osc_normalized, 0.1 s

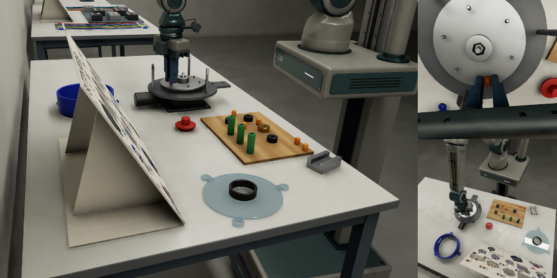R 537 -22 93, -1 -1 -100, -49 87 -1, 13. Base. Camera 724 1112 431, -24 -87 -42, -97 25 4

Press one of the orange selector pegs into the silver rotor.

[0.005, 0.000, -0.014, 0.000, 0.000, 0.000, 0.99, 0.000, 0.000, 0.000]
